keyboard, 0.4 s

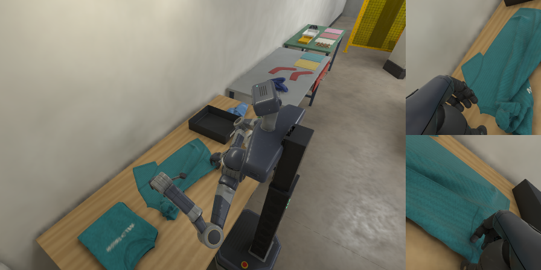R 77 1171 1064, -6 100 6, -68 -8 73, 19, tips 15 23 124, 16 69 125, 6 44 73, -10 40 65, -21 39 59. L -204 946 689, 0 100 0, 42 0 -91, 39, tips 16 -22 124, 21 -76 125, 4 -76 125, -12 -76 122, -28 -78 109. Base. Camera 1987, 0 64 77, 100 0 0

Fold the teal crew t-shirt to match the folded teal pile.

R> z5 thumb -1 -11 2 index -2 14 3 middle 0 0 2 ring 0 0 2 little 0 0 2 L> thumb -1 2 0 index 0 2 0 middle 0 2 0 ring 0 1 0 little 0 2 0
